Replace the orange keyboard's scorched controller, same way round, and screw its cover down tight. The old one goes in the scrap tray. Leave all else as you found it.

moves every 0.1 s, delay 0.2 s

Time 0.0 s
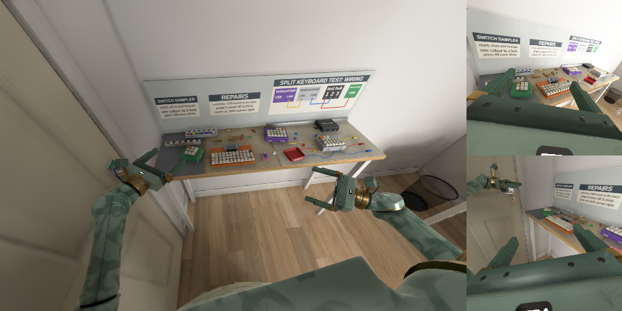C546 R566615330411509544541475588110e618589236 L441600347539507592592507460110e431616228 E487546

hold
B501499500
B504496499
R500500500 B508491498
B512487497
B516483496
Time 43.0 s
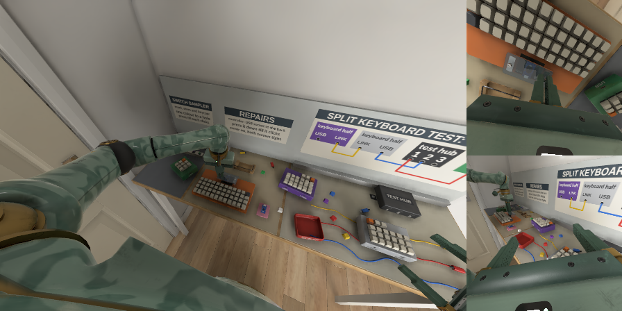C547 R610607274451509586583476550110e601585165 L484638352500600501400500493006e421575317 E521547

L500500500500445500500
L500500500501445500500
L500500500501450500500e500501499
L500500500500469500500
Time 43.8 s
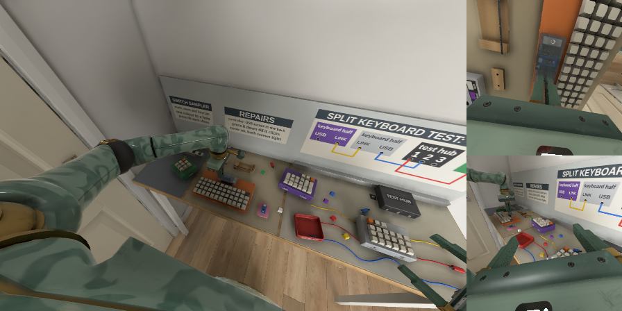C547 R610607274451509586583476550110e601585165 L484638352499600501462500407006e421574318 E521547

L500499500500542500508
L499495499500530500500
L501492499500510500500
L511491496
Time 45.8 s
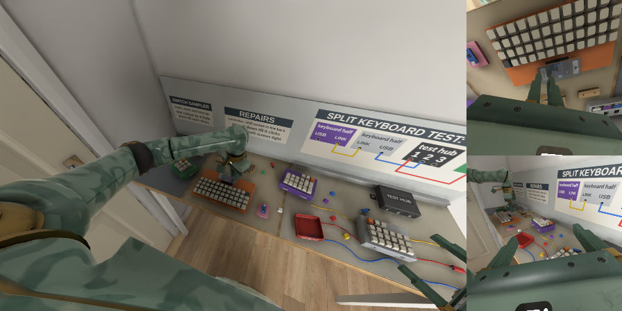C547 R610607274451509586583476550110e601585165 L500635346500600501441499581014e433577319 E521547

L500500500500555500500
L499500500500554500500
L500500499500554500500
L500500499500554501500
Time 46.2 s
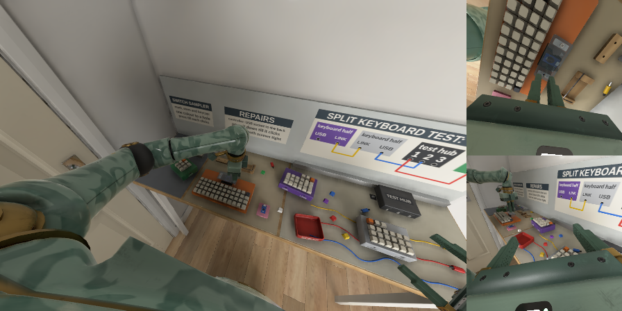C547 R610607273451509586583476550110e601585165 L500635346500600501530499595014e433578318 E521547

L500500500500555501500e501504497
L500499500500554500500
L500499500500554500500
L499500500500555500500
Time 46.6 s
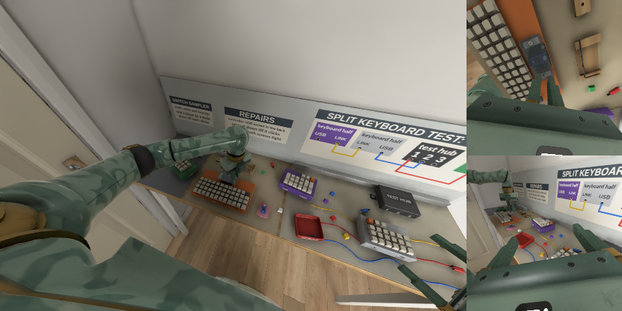C547 R610607274451509586583476550110e601585165 L500635346500600501591500542014e434579318 E521547

L500500500500555500500
L500500500500554500500
L500500499500554500500
L500499499500554500500e501504498
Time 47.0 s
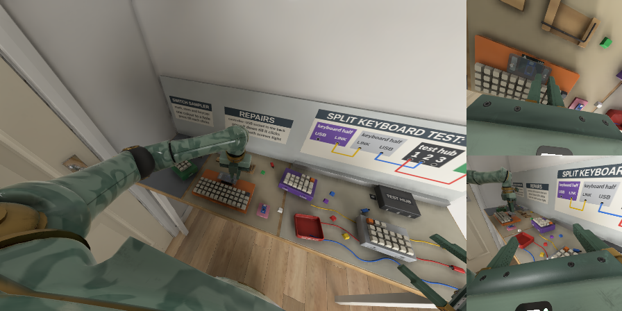C547 R610607274451509586583476550110e601585165 L500635346500600501592501460014e434580317 E521547

L500499500500554501500
L500500500500555501500
L500500500499551500500
L499500500499531500500
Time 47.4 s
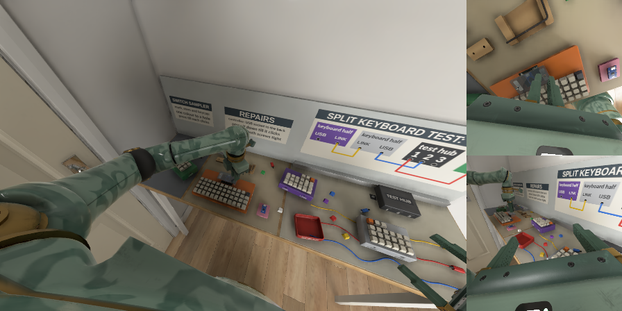C547 R610607274451509586583476550110e601585165 L500635346500600501542501409014e434581317 E521547

L499499500500510500500
hold
hold
L500500500500500500500
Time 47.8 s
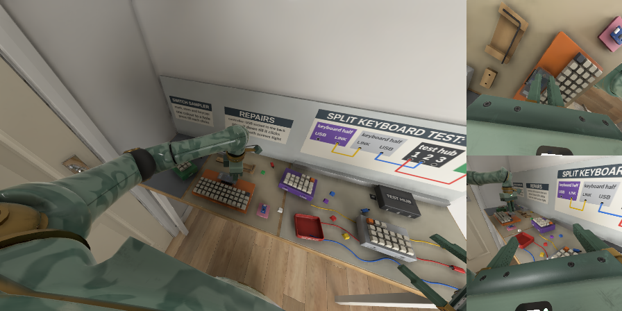C547 R610607274451509586583476550110e601585165 L500635346500600501504501400014e434581317 E521547

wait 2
L500502499
L500504500
L500506500
L500508500
L499507500
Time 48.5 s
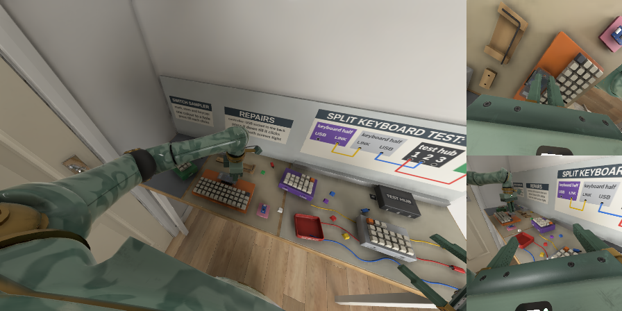C547 R610607274451509586583476550110e601585165 L500636346500600501504501400014e434582316 E521547

L500504500
hold
hold
hold
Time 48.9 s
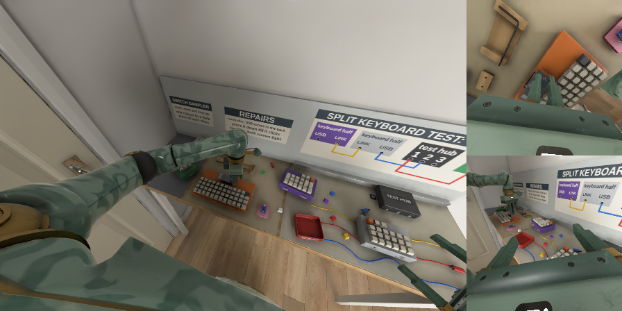C547 R610607274451509586583476550110e601585165 L500639346500600501505501400014e435583315 E521547

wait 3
L499500500500477500487
L499500500500455499500
L500499500500448499500
L500499499500447500500e501502499
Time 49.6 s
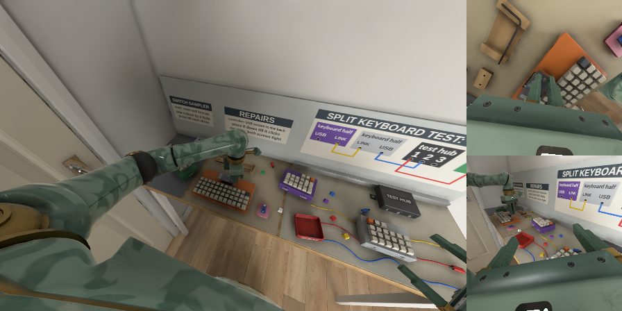C547 R610607274451509586583476550110e601585165 L500639346500600501528501404014e434583316 E521547

L500500500500446501500
L500500500500447500500
L500500500500447500500
L500500500500447500500
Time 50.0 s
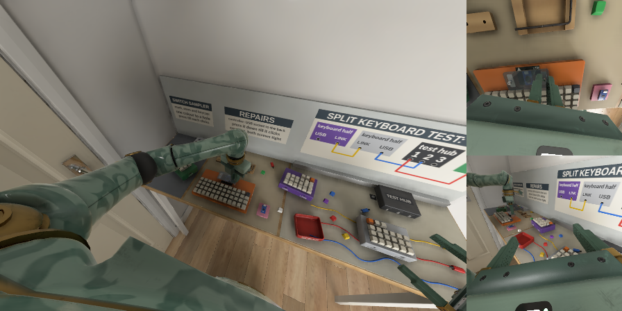C547 R610607274451509586583476550110e601585165 L500639346500600500584500446006e435583315 E521547

L500500500500447500500
L500500500500447500500
L500500500500447500500
L500500500500447500500e501502499
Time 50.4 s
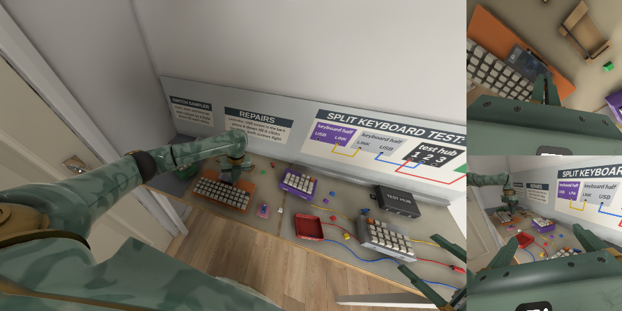C547 R610607274451509586583476550110e601585165 L500639346500600501594500534005e434582316 E521547

L500500500500447500500
L500500500501447500500
L500500500500447500500
L500500500500446500500
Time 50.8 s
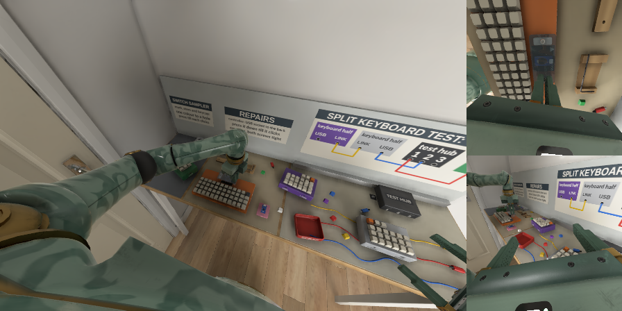C547 R610607274451509586583476550110e601585165 L500638346500600500549500587005e434582316 E521547

L500500500500446500500
L500500500500447500500
L500500500500447500500
L500500500500447500500e501502499
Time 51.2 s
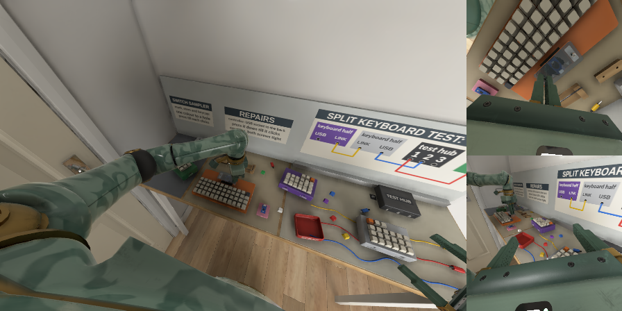C547 R610607274451509586583476550110e601585165 L500638346500600500460499592005e434581316 E521547

L500500501500447500500
L500500501501447500500
L500500501501447500500
L500500501501447500500
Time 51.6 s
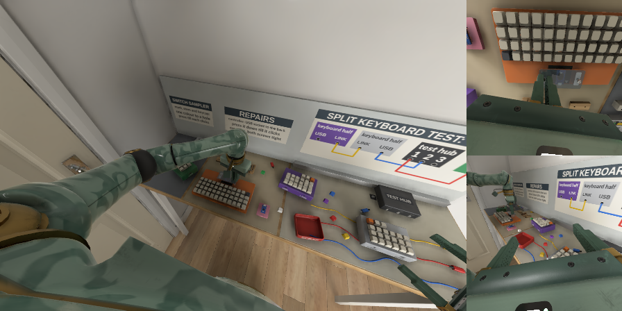C547 R610607274451509586583476550110e601585165 L500638346500600500410500543005e434582316 E521547

L500500501501447500500
L500500501500447500500
L500500501500447500500
L500500501501450500500
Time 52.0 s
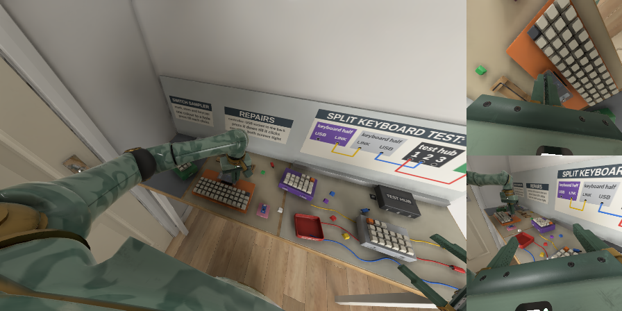C547 R610607274451509586583476550110e601585165 L500638346500600500407500464005e434581317 E521547

L499500501501469500500e499502498
hold
hold
hold
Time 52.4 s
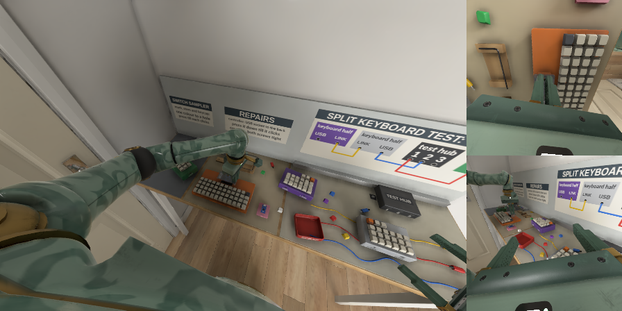C547 R610607274451509586583476550110e601585165 L500639346500600500450500413005e434581317 E521547

L499500500500523500510
L499500500500546500508
L500500500500554500500
L500500500500555500500
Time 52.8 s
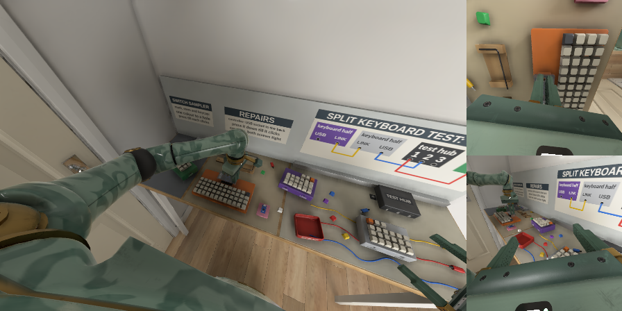C547 R610607274451509586583476550110e601585165 L500639346500600500431500428015e434581317 E521547

L500500500500555500500
L500500500500554500500
L500499500500554500500
L500499499500554500500
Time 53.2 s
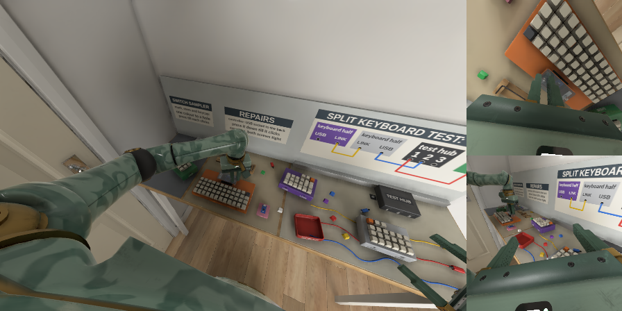C547 R610607274451509586583476550110e601585165 L500639346500600500400500503013e434581317 E521547

L500500500500554500500
L500500500500555500500e501504498
L500500500500555500500
L500500499500554500500
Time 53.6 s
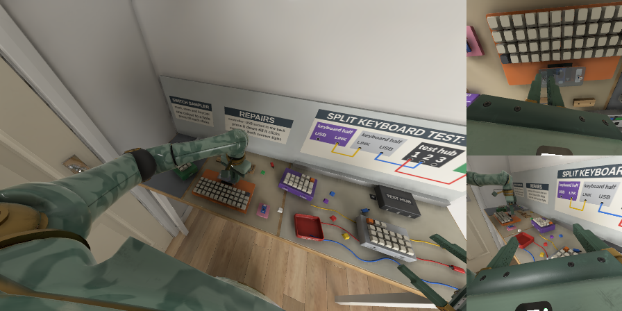C547 R610607274451509586583476550110e601585165 L500639346500600501435499576013e434582316 E521547

L499499499500554500500
L499500500500554500500
L500500500500554501500
L500500500500554501500
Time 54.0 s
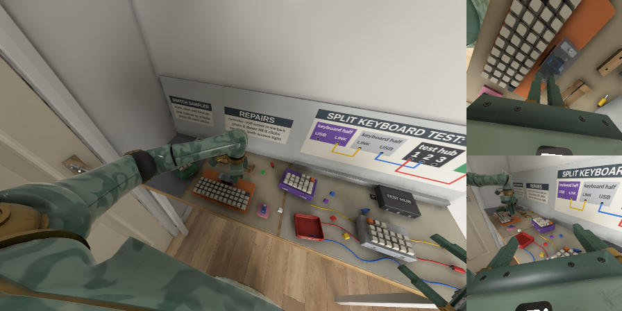C547 R610607274451509586583476550110e601585165 L500638346500600501513499599013e434582316 E521547

L500499500500554500500
L500499500500554500500
L500500500500555500500
L500500500500555500500e500503497
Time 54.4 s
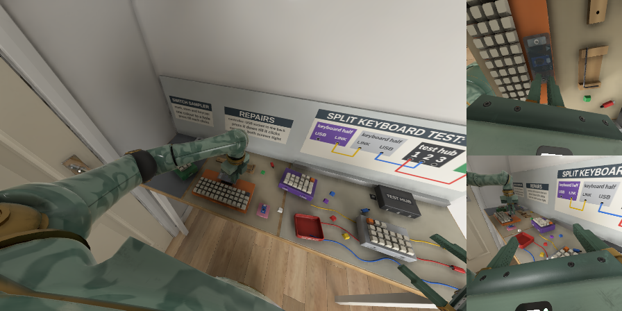C547 R610607274451509586583476550110e601585165 L500638346500600501582500558013e434582316 E521547

L500500499500554500500
L500499499500554500500
L500499500500554500500
L500500501500554500500
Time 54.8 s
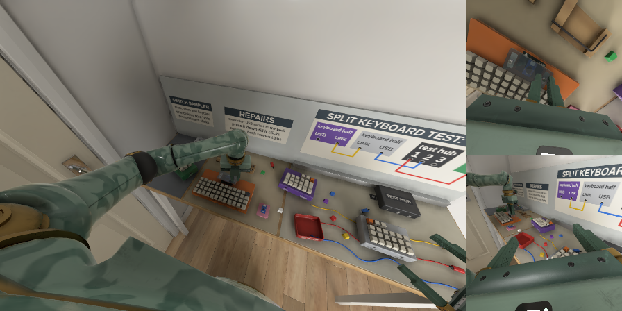C547 R610607274451509586583476550110e601585165 L500639346500600501598500478013e435583315 E521547

L499500500500554500500
L500499499500554500500
L500499500500555500500
L500500500500551500500
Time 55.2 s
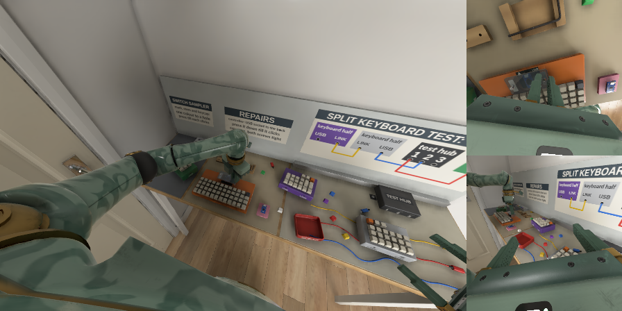C547 R610607274451509586583476550110e601585165 L500639346500600501549501413013e434583315 E521547

L500500500500531500500
hold
L499499500500501500500
hold
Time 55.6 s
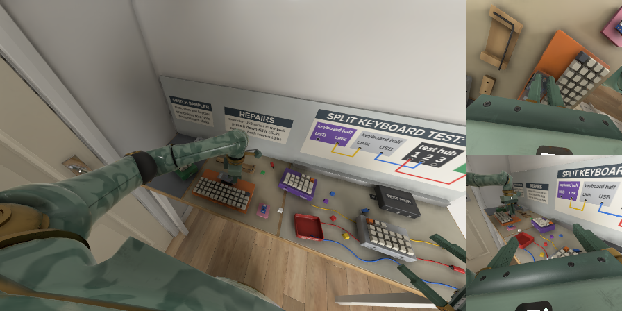C547 R610607274451509586583476550110e601585165 L500639346500600501492501400013e435583315 E521547

hold
L500500500
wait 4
L500500499500477500487e501503498
L500500500500454500500
